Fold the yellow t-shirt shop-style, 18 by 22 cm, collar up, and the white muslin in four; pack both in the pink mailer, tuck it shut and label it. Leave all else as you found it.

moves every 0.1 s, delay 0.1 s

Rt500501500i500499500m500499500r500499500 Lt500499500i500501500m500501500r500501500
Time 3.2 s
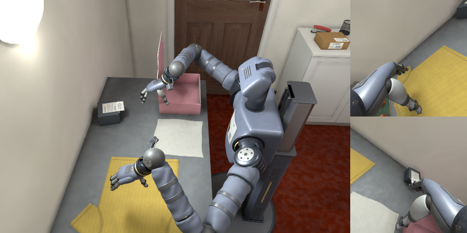C545 R474721493500600500401500511096t515488623i521606624m504606625r487607622l472604602e525694565 L456730385500600500599500489096t515512623i521394624m504394625r487393622l472396602e523727331

R498501497t500504501i500498501l500499500 L496500498t500497501i500502501l500501500
R495502491500499500500t500509502i500496501m500497500r500497500l500498501 L489501496t500492502i500504501m500503500r500501500
R493504487t500501501i500499501 L484502494r500501500
R491505485500499500500t500500501i500499500m500499500r500499500l500501500 L481503492500499500500t500498500m500501500l500499500
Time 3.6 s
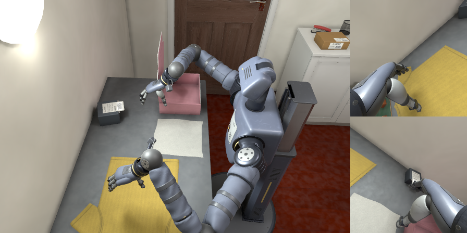C545 R473722491500600500400500510095t515494624i521602625m504604625r488604622l472603603e523694563 L453730383500600500599500489095t515507625i521398625m504396625r488394622l472397602e522727331

R490505484500499500500i500498500m500497500r500498500l500498502 L480503492m500503500r500504500l500503502
R490505482500498500500i500499500m500499500r500499500l500501500 L479503492i500501500m500501500r500501500l500500501
R489505481t500504500i500500499m500495500r500496500l500497502 L478504491t500498500r500505500l500504502
R488506481500498500500i500502499m500496500r500496500l500497502 L477504491500499501500t500491502i500504501m500501501r500506500l500505503
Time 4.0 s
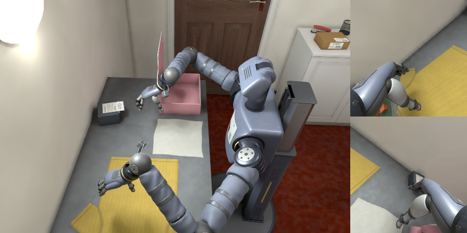C545 R469724483500600500400500508092t515492624i521597627m504602625r488602622l472602604e518695558 L444731380500600500599500490093t515507624i521400625m504398625r488397622l472397603e519728334

R488507480t500504500m500495500r500495500l500498501 L476504490t500496500i500504500m500504500r500504500l500502501
R488507480500498501500i500503498m500496500r500496500l501497502 L476505490500499500500t500498500i500504500r500504500l500502501
R487507480i500498498m500495500r500495500l500496502 L476506491500499500500t500499499i500502499m500504499r500504500l500503501
R487508480500498500500t500501499i500503499m500496500r500496500l500496502e490500482 L476506491t500498500i500503500m500505500r500505500l500502501
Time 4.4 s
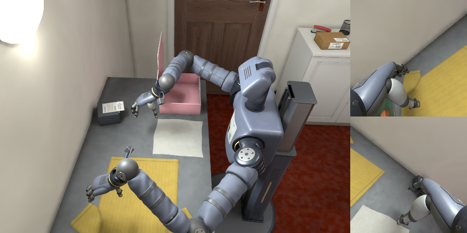C545 R463727475500600500400500505083t515497625i521595627m504596625r488597622l472598606e513696550 L434734375501600500600499491083t515501625i521404626m504401625r488403622l472402606e516728337

R487509479500498500500t500505500i500509498m500495500r500495500 L477506491500499501500t500496500i500504500m500505500r500505500l500502501
R487508480499498500500t500506500m500496500r500496500l500496501 L477507491t500496500i500505500m500505500r500504500l500504502
R486509480499498500500t500505500m500495500r500495500l500496502 L478507491499499500500i500504500m500505500r500505500l500503501
R486510482500498501500t500505500m500496500r500496500l500496501 L479507492t500496500i500504500m500505500r500504500l500504502
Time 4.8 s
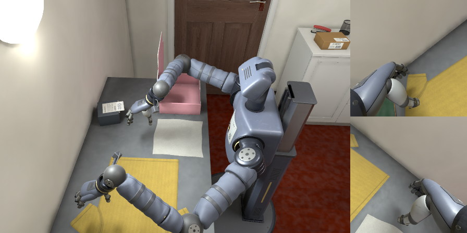C545 R457731466501600500400501502080t515502624i521603625m504590625r488591622l472592608e508697542 L423737371500600500600500492074t515497625i521409625m504407625r488409622l472407608e512728341

R486510483500498501500t500505500m500495500r500495500l500495501 L481508493500499501500t500496500i500505500m500505500r500505500l500505501
R487509483500498500500t500505500m500495500r500495500 L483508494m500505500r500505500l500506501
R487509484500498500500t500505500m500495500r500495500l500495500 L484508494500499500500t500496500i500505500m500505500r500505500l500506500
R487510485500498500500t499504500m500495500r500496500l500496500 L486508495500499500500i500505500m500505500r500504500l500504500
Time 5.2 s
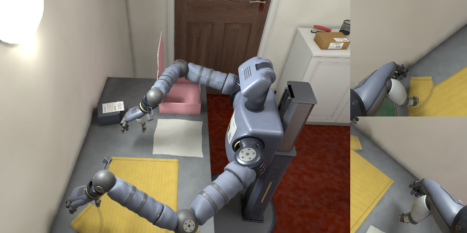C545 R451735458500600500400500499071t516508624i521604625m504584625r488585622l472586609e505699534 L415740368500600500600500493064t516493625i521414625m504414625r488415622l472414609e508727345

R487511486499498501500t499504500m500495500r500495500l500496500 L488508495t500496500i500505500m500505500r500505500l500504500
R487511487500498501500t500504500m500496500r500496500l500497500 L489509496500499500500t500496500i500505500m500505500r500504500l500504500
R485513485500500500500t500504500m500496500r500495500l500496500e495502481 L490509497t500496500i500505500m500505500r500505500l500505500
R481517483500502500500t500504500m500496500r500496500l500496500 L491511497499499501500t500496500i500505500m500505500r500504500l500504500
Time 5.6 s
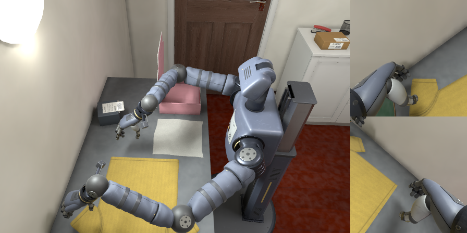C545 R445740451500600500400500496064t515513624i521604625m504579625r488579622l472581609e503702527 L410744366501600500600499495053t515488625i521421625m504420625r488421622l472419609e505727348

R480518483t500503500m500495500r500496500l500496500 L491513497t499496500i500505500m500505500r500505500l500504500
R480520484500502501500t500503500r500496500l500496500 L491515497t499496500i500504500m500505500l500503500
R481519486500503501500t500503500m500496500r500496500l500496500 L492515498t500495500i500504500m500505500r500504500l500504500
R483518488499503500500t500503500m500497500r500496500l500496500 L494515498t500495500i500503500r500503500
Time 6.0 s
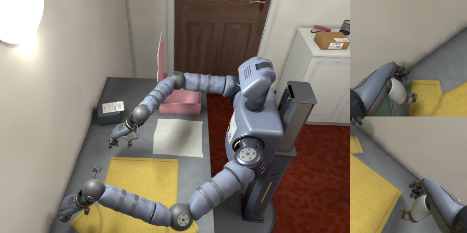C545 R436748444500600500400500500057t515516624i521604625m504574625r488574622l472576609e501705517 L405750364500600500600500496042t515484625i521427625m504426625r488426622l472424609e504728351

R485517491t500503500m500497500r500497500l500497500 L495514499t500495500i500503500m500503500r500503500l500503500
R486516492500502501500t500503500m500497500r500497500l500497500 L496513499t500495500i500503500m500503500r500503500l500503500
R487515494500502501500t500503500 L498512500t500497500i500501500m499500500
R489513496500502501500t500503500m500498500 L499511500t501490498i500506499m500503499
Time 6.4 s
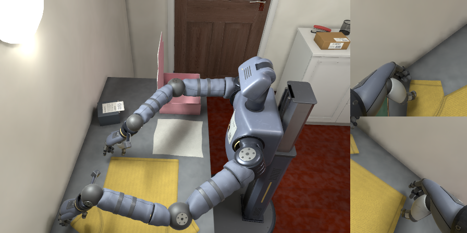C545 R430756440500600500400500503052t515520624i521604625m504570625r488570622l472572609e500709508 L403756364500600500600500496032t515478625i521430625m504430625r488430622l472428609e503730352

R493509498t500503500 L500508500t500499500i500501500m499500500
R497504499t500503500 L500503500t500492498i500505499m500503500
Rt500499500i500498501r500506500l500508500 Lt499502501i500498501m500500501
Rt501511498i500491502m500497499r500510500l500510500 Li500498500
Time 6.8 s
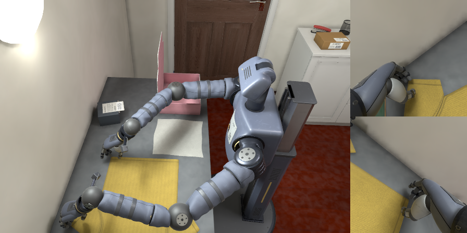C545 R427759439500600500400500504048t515523624i521604625m504568625r488569622l472572609e500712504 L403759364500600500600500496023t515471624i521434625m504432625r488431622l472429609e504732352

Rt500502500i500494500m499500500r500498500l500498500
Ri500489499m500501500r500495500l501495500
Ri500492499r500495500
Ri500489500r500498500l500497500
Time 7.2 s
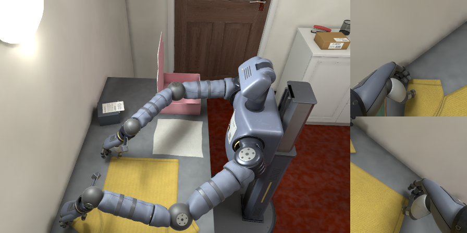C545 R427759439500600500400500504039t515526624i521592625m504568625r488570622l472573609e500712504 L403759364500600500600500496028t515474625i521432625m504432626r488431622l472429609e504732352

Ri500487500
Ri500488500
Ri500488500
Rt500504499i500497500m500499500
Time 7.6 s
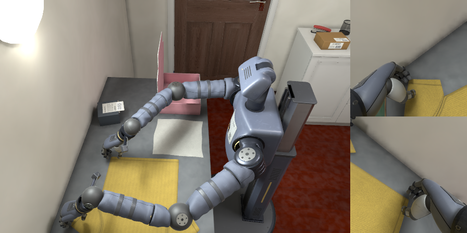C545 R427759439500600500400500504033t515525624i521577625m504569625r488569622l472571609e500712504 L403759364500600500600500496028t515475625i521431625m504432626r488431622l472429609e504732352

Rt502520494i500492498m500494498
Rt500499500i500495500m499500500
hold
Rt499490503i500501501m500503501
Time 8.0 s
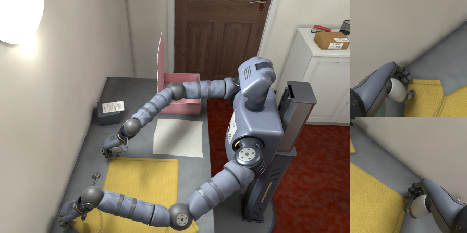C545 R427759439500600500400500504020t516533623i520569625m504566624r488569622l472571609e500712504 L403759364500600500600500496028t515475625i521431625m504432626r488431622l472429609e504732352

Rt499496501i501499500
Rt500499500
hold
R500503500 L500503500
R500506500 L501506500
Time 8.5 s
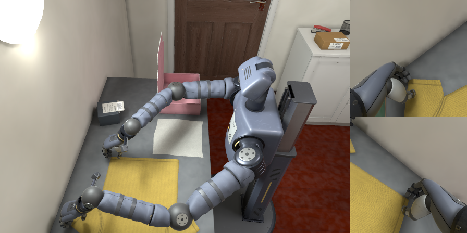C545 R427759439500600500400500504028t515526624i521568625m504568625r488569622l472571609e500712504 L403759364500600500600500496028t515475625i521431625m504432626r488431622l472429609e504732352

R501508500 L501508500
R501509500 L500509500
R501509500 L500509500
R501507500 L501507501
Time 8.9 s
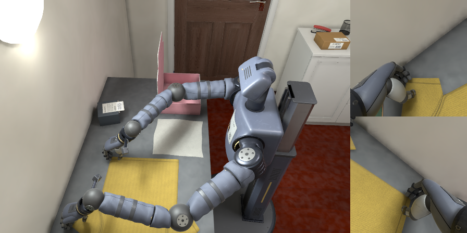C545 R427763439500600500400500504028t515526624i521568625m504568625r488569622l472571609e500714504 L403763364500600500600500496028t515475625i521431625m504432626r488431622l472429609e504733352

L501503500
hold
R500500500 L500500500
hold
hold
